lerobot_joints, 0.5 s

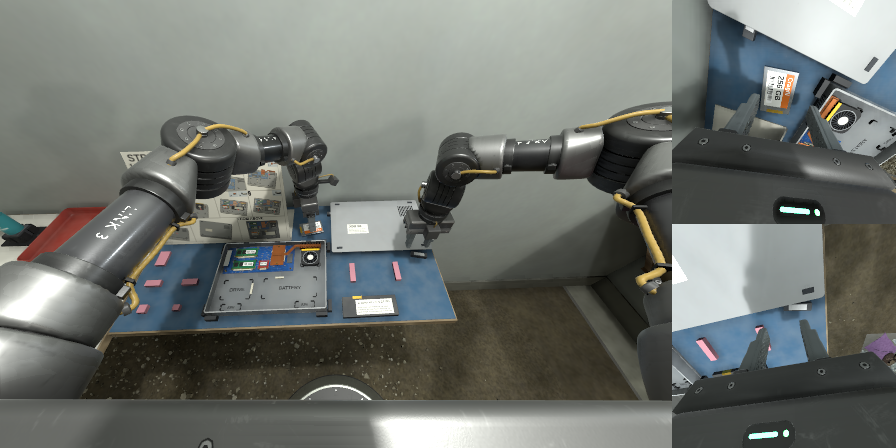R joints 96 30 -115 101 -67 1 -23, 519 -237 86, 0 0 -100, 4 -100 0, 43. L joints 90 -2 -117 51 -68 18 -111, 628 83 63, -2 0 -100, -98 -22 2, 66. Torso joints 773. Base. Head 0 50. Camera 127 -1 642, 64 0 -77, 0 -100 0
{"right_j1.pos": 96.1, "right_j2.pos": 30.3, "right_j3.pos": -115.0, "right_j4.pos": 100.9, "right_j5.pos": -67.3, "right_j6.pos": 1.0, "right_j7.pos": -22.6, "right_grip.pos": 39, "left_j1.pos": 89.8, "left_j2.pos": -2.0, "left_j3.pos": -117.4, "left_j4.pos": 50.8, "left_j5.pos": -68.3, "left_j6.pos": 17.6, "left_j7.pos": -111.5, "left_grip.pos": 60, "t1.pos": 773.3, "forward.pos": 0.0, "left.pos": 0.0, "turn_left.pos": 0.0, "pan.pos": 0.1, "tilt.pos": 50.3}

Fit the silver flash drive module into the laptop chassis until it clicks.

{"right_j1.pos": 97.6, "right_j2.pos": 39.6, "right_j3.pos": -116.8, "right_j4.pos": 99.6, "right_j5.pos": -67.8, "right_j6.pos": 2.2, "right_j7.pos": -33.2, "right_grip.pos": 39, "left_j1.pos": 87.5, "left_j2.pos": -3.2, "left_j3.pos": -119.3, "left_j4.pos": 47.0, "left_j5.pos": -66.1, "left_j6.pos": 17.8, "left_j7.pos": -113.3, "left_grip.pos": 60, "t1.pos": 773.3, "forward.pos": 0.1, "left.pos": 0.0, "turn_left.pos": 0.0, "pan.pos": 0.1, "tilt.pos": 50.2}
